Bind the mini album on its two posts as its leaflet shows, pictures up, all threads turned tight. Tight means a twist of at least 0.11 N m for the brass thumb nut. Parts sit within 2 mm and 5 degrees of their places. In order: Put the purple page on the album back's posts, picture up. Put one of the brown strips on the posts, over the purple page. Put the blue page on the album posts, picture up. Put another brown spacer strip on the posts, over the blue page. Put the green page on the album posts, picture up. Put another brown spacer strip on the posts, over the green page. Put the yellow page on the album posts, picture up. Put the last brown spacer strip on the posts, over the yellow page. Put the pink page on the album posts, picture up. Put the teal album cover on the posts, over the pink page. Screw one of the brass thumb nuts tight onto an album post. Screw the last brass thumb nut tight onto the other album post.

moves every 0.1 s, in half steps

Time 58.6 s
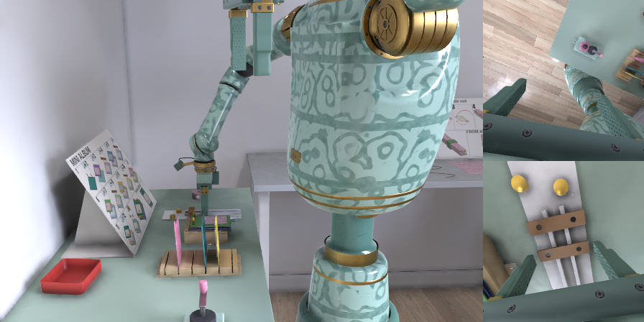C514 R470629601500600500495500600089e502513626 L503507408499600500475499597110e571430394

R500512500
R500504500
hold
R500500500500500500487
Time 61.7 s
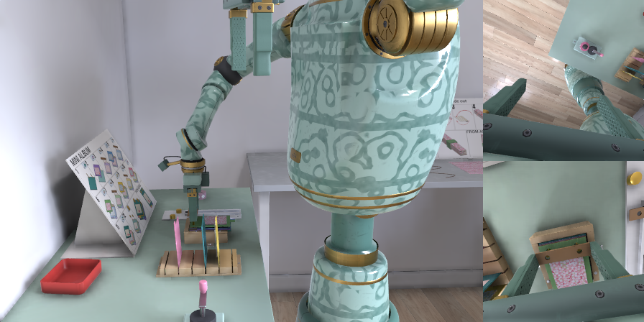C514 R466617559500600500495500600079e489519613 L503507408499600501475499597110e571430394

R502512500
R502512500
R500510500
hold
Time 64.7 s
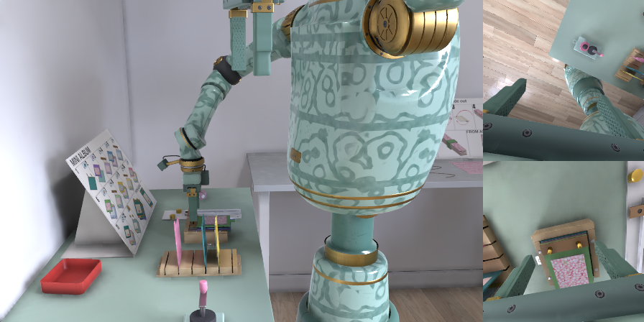C514 R467614558504600500495500600092e488518613 L503507408499600500475499597110e571430394

R531422449500500482500
R537426437500500478500
R540438423502500478500
R540452413502500478503
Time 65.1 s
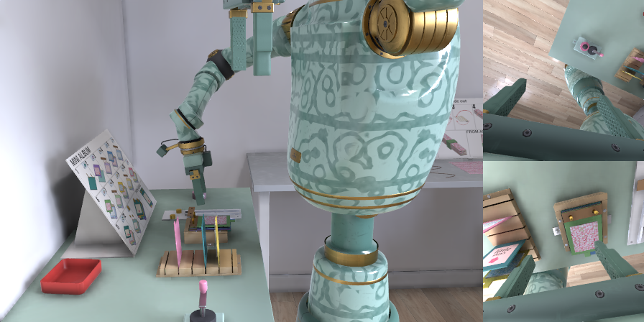C514 R474599545517598500495500600092e483514608 L503507408499600500475499597110e571430394

R536472403502498478500e450504421
R530490401500498478500e454512411
R528498399500500480500
R528502405500500482503
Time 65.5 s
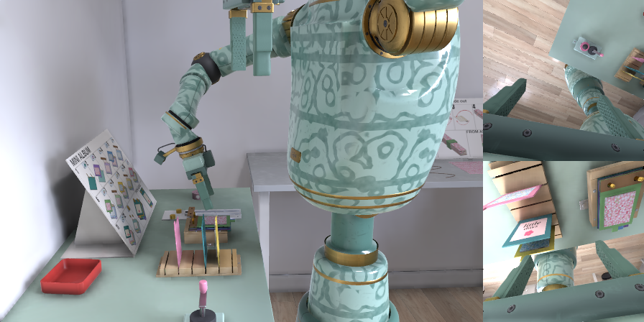C514 R481596524532595502495500600095e473517590 L503507408499600500475499597110e571430394

R520502426500500488500
R513500452500500492500
R507500476
R502500492
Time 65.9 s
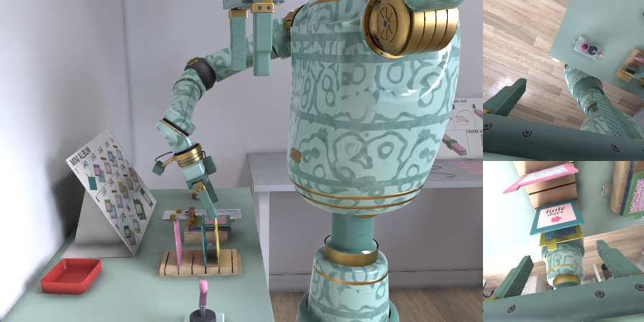C514 R484596513538592503494499600098e471519579 L503507408499600500475499597110e571430394

hold
hold
R502516500500500498497
R504534500500500498494
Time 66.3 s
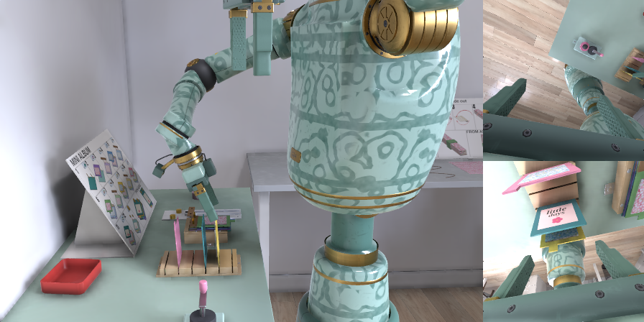C514 R484598513539592503494500600092e471520578 L503507408499600501475499597110e571430394

R504546500
R502548500
R502540500
R502528500
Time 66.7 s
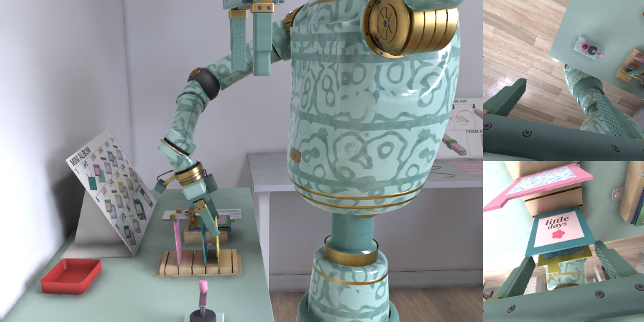C514 R484607513540592503494500600092e473526576 L503507408499600501475499597110e571430394

R502514500498502502500
hold
hold
R500500500500500500482
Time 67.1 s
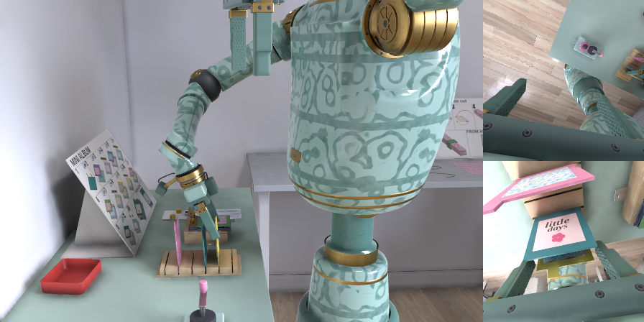C514 R485609513539592502495500600092e474527576 L503507408499600500475499597110e571430394

hold
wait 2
R500496500
R500480500
R498462502
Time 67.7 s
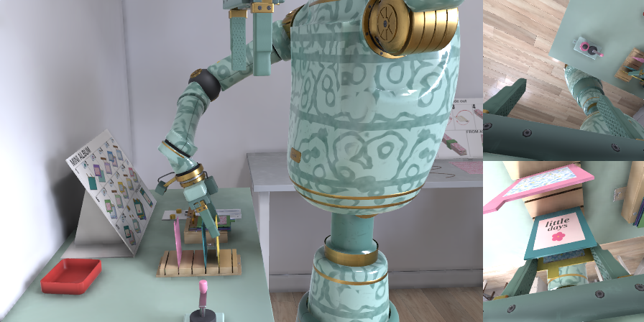C514 R484607513539592502495500600079e473526577 L503507408499600501475499597110e571430394

R498446516
R497440534
R497452566
R496470590500500502500
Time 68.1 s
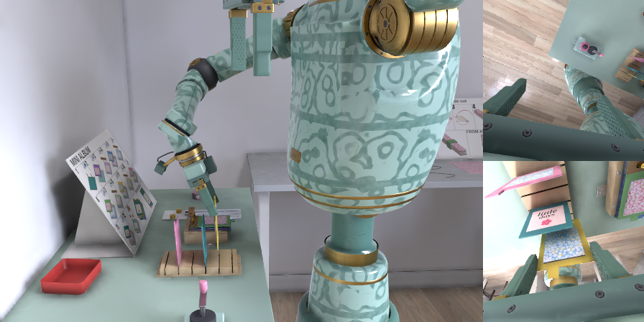C514 R484597517538592501495501600079e473519586 L503507408499600501475499597110e571430394

R502484596500500510500
R508490590502498522500
R514496572501500530500
R515498554499500534500
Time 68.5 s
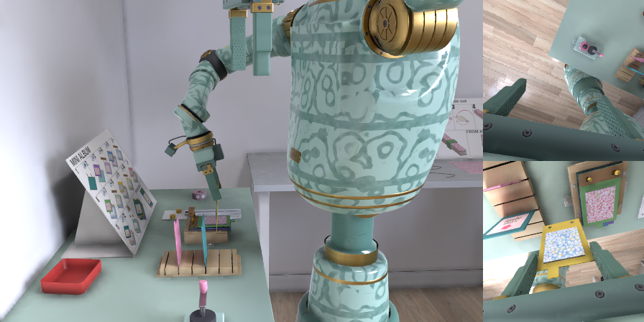C514 R485594538525597501495500600079e480514604 L503507408499600501475499597110e571430394

R515502542499500536500
R517504536499500536500
R515504532499500536500
R513506530497500536500
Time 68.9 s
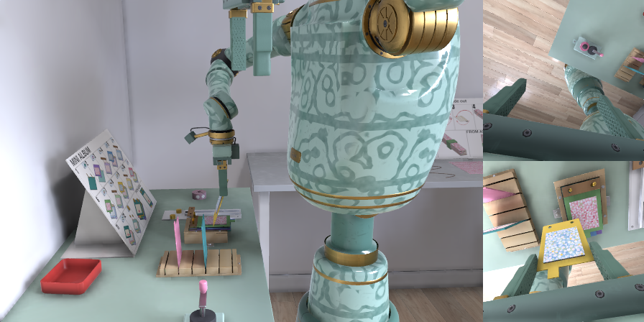C514 R488594546499600500495500600079e488514614 L503507408499600501475499597110e571430394

R513508526497500538500
R513512524499500538500
R512514522499500538500
R512514520499500538500
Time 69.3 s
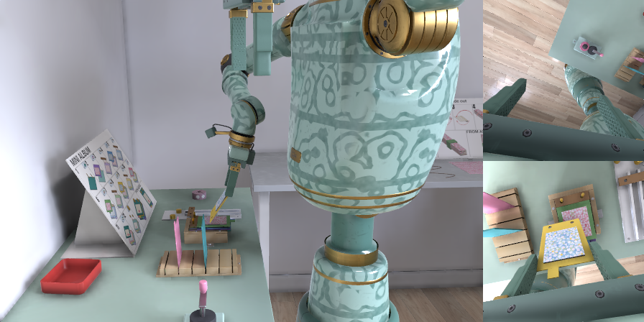C514 R491597552472596499495500600079e495518619 L503507408499600501475499597110e571430394

R510516516497500538500
R510518514497500538500e522532498
R508520514497500536500
R506522514499500538500
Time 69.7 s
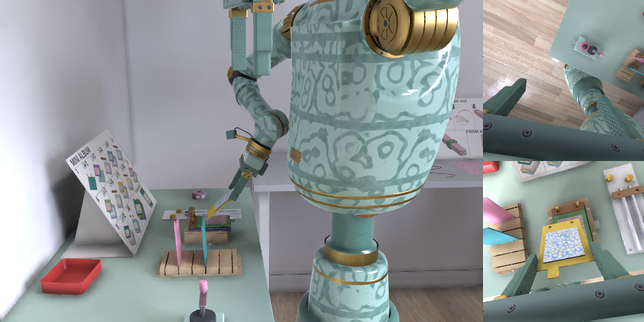C514 R493601555448585497495500600079e500524619 L503507408499600500475499597110e571430394

R506524514499500538500
R506524512497500538500
R504526510497500536500
R502528510499500536500
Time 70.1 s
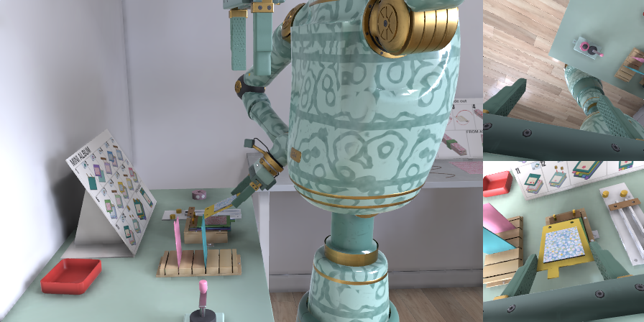C514 R494606558427568496495500600079e506534617 L503507408499600501475499597110e571430394

R502530510499500538500
R502530510499500536500
R502528510499500534500
R502524508499500530500
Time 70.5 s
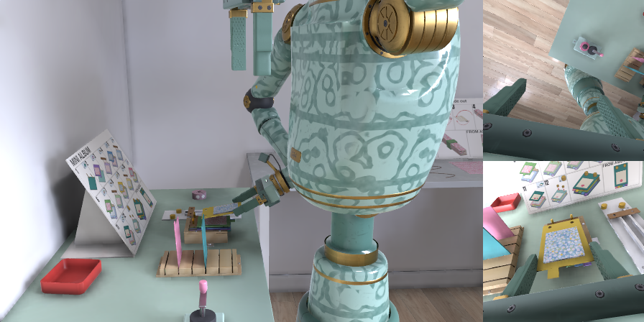C514 R494613560411546496495500600079e513543612 L503507408499600501475499597110e571430394

R502516504498500520500
R500508502500500510500
hold
R500500500
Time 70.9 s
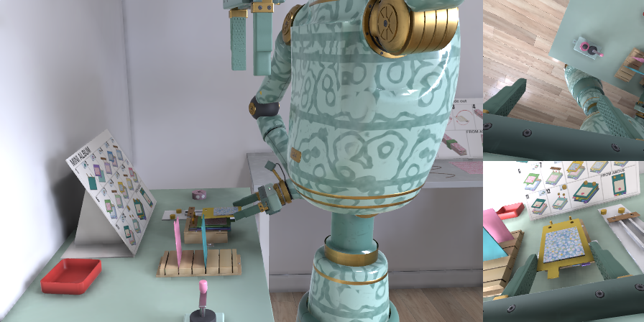C514 R494615561407537495495500600079e516547609 L503507408499600501475499597110e571430394

hold
hold
R484498500e484498496
R468498497
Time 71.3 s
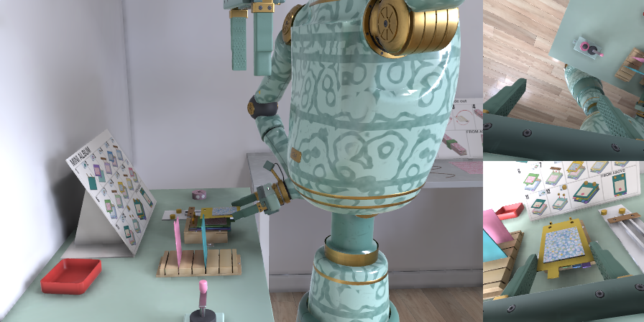C514 R493615560407537495495500600079e515547609 L503507408499600500475499597110e571430394

R460500497
R464502499500498500500
R476506499
R492510500500500500500
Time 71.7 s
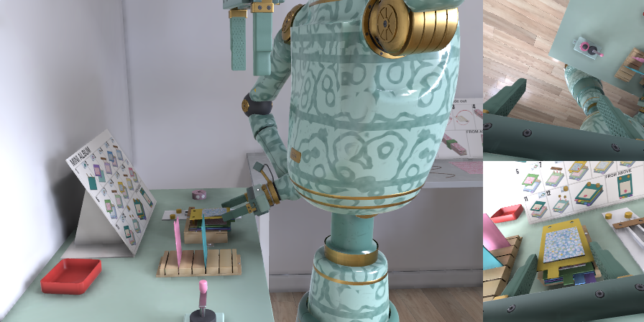C514 R486616560407537494494500600079e511545609 L503507408499600500475499597110e571430394

R498512500
R500512500
R500510500
R502510500
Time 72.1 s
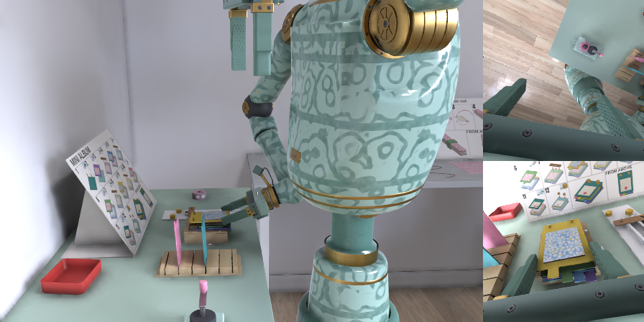C514 R485618560407537495494500600079e511546607 L503507408499600500475499597110e571430394

hold
hold
hold
R498502500500500496500
R498504500500500494500
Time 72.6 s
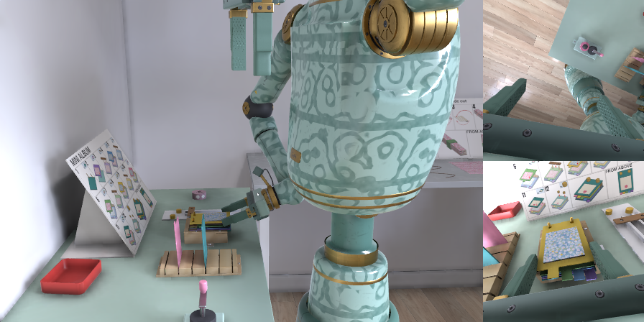C514 R486619560407537495494500600079e511547607 L503507408499600500475499597110e571430394

hold
R500500500500500498513
hold
hold
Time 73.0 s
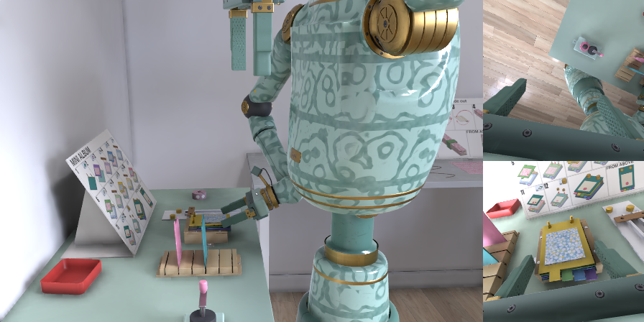C514 R485619560408540495494500600092e511546607 L503507408499600500475499597110e571430394

hold
R500498502
R502482502500500496500
R500468502500500490500
R490464514502500480500
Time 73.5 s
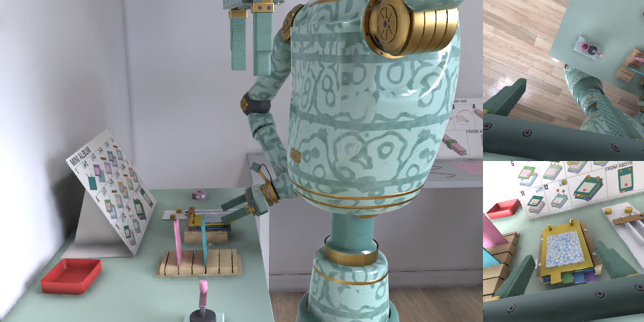C514 R486616560410543495494500600092e510543610 L503507408499600501475499597110e571430394

R479470528503500472500
R471482539501500466500e459420541
R467494545501500464500
R467500547503500464500
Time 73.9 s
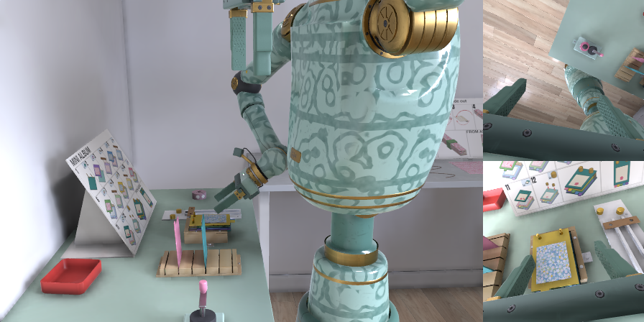C514 R480612568422563496495500600092e502528618 L503507408499600500475499597110e571430394

R467500549503500464500e501424544
R469500549501500464500
R469498549501498464500
R469498547503498464500
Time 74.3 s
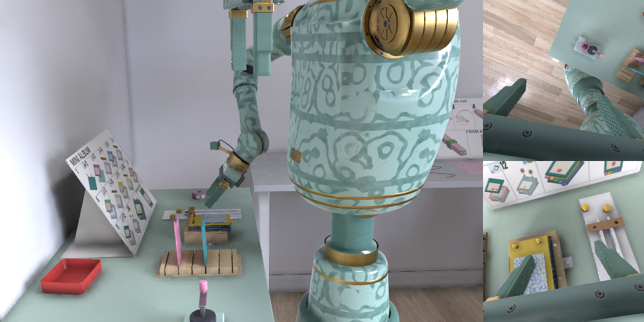C514 R473612578441581497494500600092e503512627 L503507408499600500475499597110e571430394

R469500547503500464500e514456520
R471504547503500464500
R471506547501500464500
R471514545501500462500e486484496
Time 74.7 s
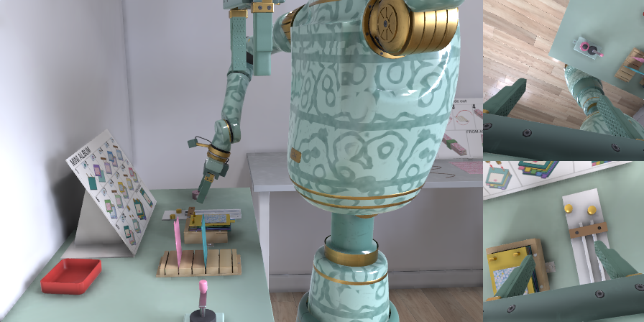C514 R467613588464593498494500600092e504504630 L503507408499600500475499597110e571430394

R473524541503500462497e476498487
R475534539503500464500e466510477
R479540538503500464496e459518469
R483536532501500470500e459518467
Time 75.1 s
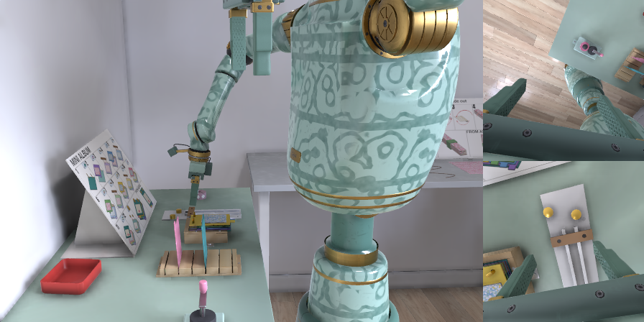C514 R461620597489599500495500600088e498506625 L503507408499600500475499597110e571430394

R488526522501498476500
R494514512
hold
hold
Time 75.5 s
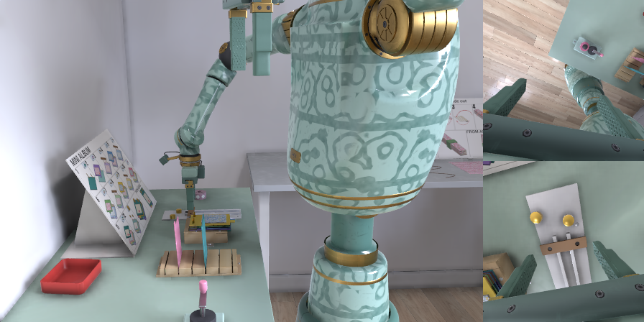C514 R459623600500600500494500600088e493508621 L503507408499600500475499597110e571430394

hold
R500516500500502500500
R500532500500504500500
R500534500
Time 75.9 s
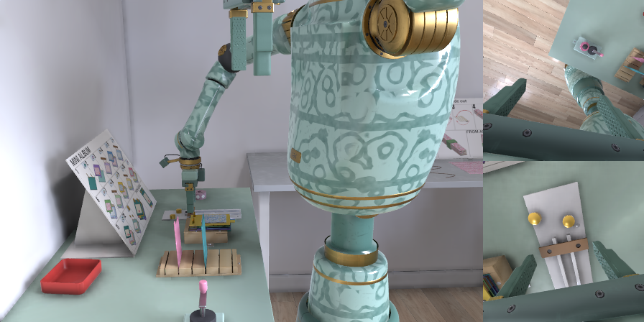C514 R459627600500600500495500600088e492510620 L503507408499600500475499597110e571430394

R500526500
R500514500500500500500
hold
hold
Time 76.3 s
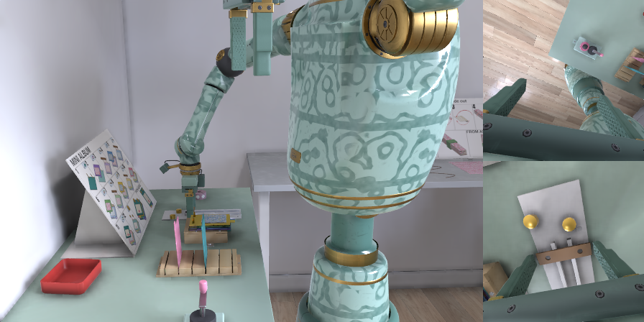C514 R459630600500600500495500600088e491513618 L503507408499600500475499597110e571430394

R502498500500500500488
hold
R500500502
hold
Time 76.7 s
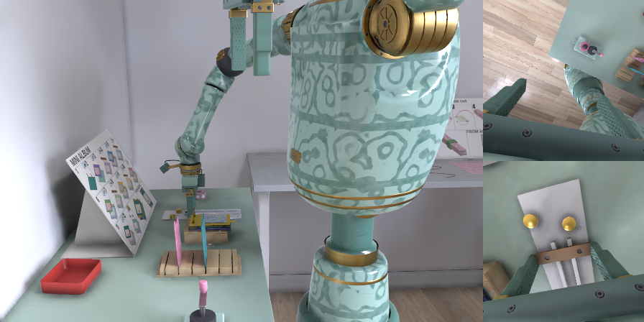C514 R459630600500600500495500600079e491513618 L503507408499600500475499597110e571430394

R500496500
R502478498
R504458494
R519442474
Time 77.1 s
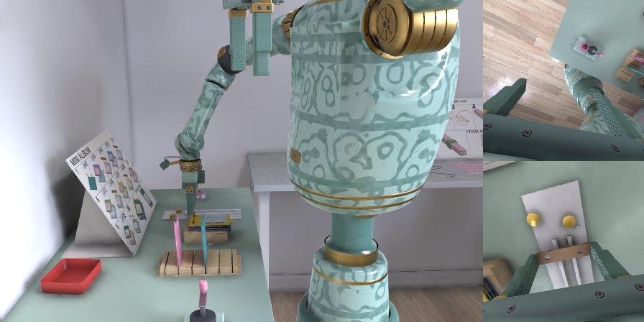C514 R459627600500600500495500600079e492510620 L503507408499600500475499597110e571430394

R535436449e527470531
R542444425
R538458407
R528480395
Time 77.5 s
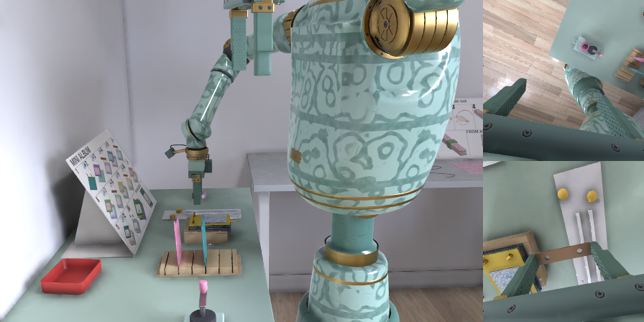C514 R467614585500600500496500600079e495505624 L503507408499600500475499597110e571430395

R518496390
R512504396
R510504408
R505502436
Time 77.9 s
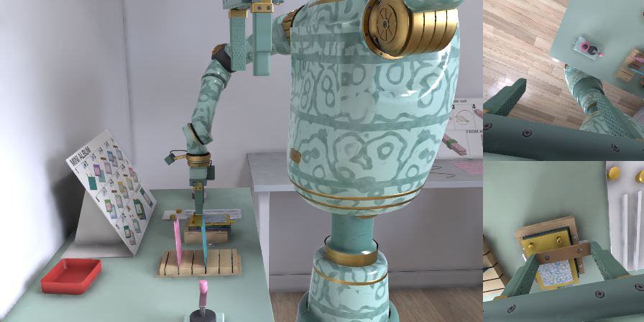C514 R469615564500600500496500600079e487511614 L503507408499600500475499597110e571430395

R503500466
R502500488
R502500496
hold
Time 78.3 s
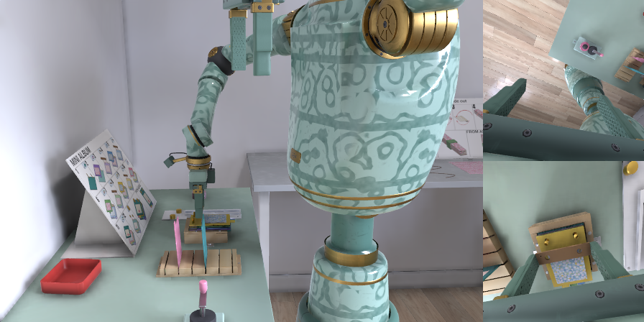C514 R470615559500600500496500600079e485512612 L503507408499600500475499597110e571430395

hold
R492502502
R486504502
R482506500
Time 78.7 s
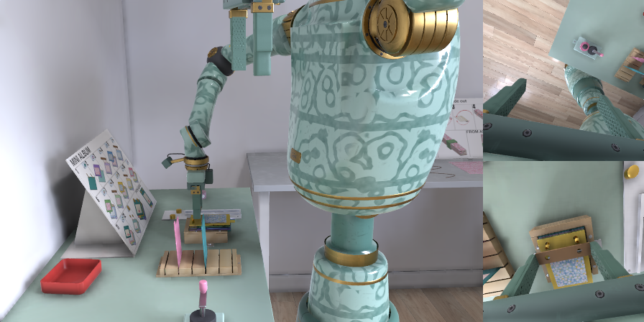C514 R468615559500600500495500600079e484512611 L503507408499600500475499597110e571430395

R482508500500500498500
R488510500
R496510500
R500512500
